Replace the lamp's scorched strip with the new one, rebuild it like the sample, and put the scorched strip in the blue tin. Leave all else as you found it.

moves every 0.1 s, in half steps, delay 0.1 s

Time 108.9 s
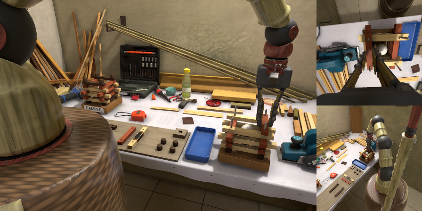C524 R585589415500600500408500540019e513449381

R498498496500500500514
hold
hold
hold
hold
hold
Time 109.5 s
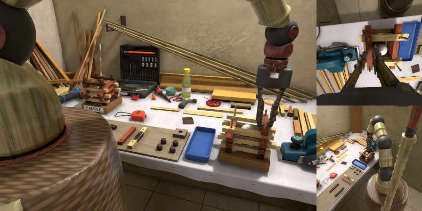C524 R585589414500600500408500540020e513449381

hold
hold
R496490498
R498480498
R498460498
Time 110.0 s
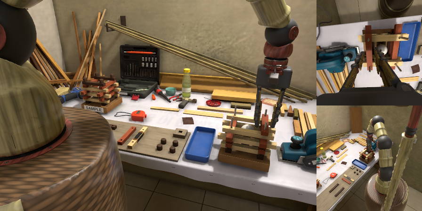C524 R585588414500600500408500540033e513449380

R498436498
R492428500
R480442503
R462464508
R445484515
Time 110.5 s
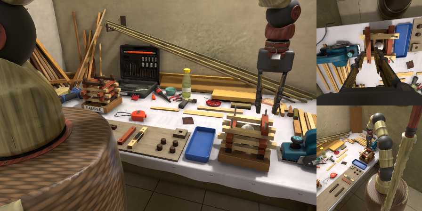C524 R583574415501600500408501540033e506439379

R425494521
R407496526500498502500
R398496528
R394498528
R396504528500498500500
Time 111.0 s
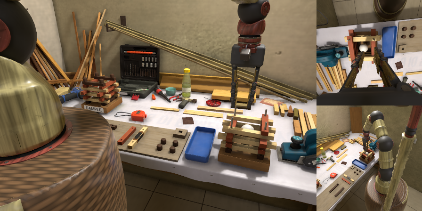C524 R561574422500600500408500539033e494431382

R398514528
R398524528500498502500
R400532530
R402536528500498502500
R402538528
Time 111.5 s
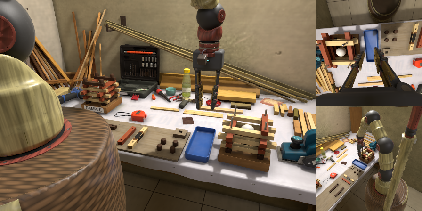C524 R534580431501600499407501538033e483429388

R401538526502498502500
R402538528
R399538526502498502500
R402538528
R402538528
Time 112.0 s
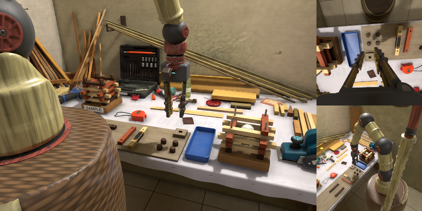C524 R510590438500600500407501536033e475431395

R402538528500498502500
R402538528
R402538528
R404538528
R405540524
